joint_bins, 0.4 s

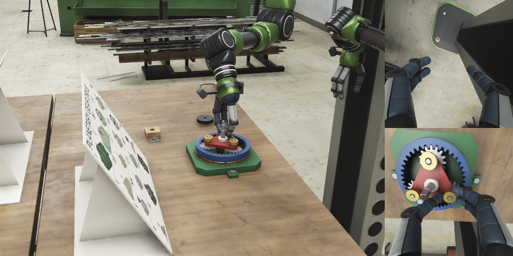R joints -34 18 79 34 -74 120, 493 129 75, 0 1 -100, 1 -100 -1, 19, tips 0 -19 145, 12 15 146, -12 20 147. L joints -79 -38 136 40 -94 98, 39 64 112, -1 0 -100, -97 -24 1, 70, tips 0 44 146, 12 -42 147, -12 -44 146. Torso joints 761. Base. Camera 1010 1248 622, -32 -86 -41, -94 35 0

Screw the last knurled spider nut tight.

128 128 127 128 128 128 55 128 124 128 128 132 128 128 131 128 129 128 128 128 127 127 142 128 128 128 128 128 128 128 128 128 128 128 128 128
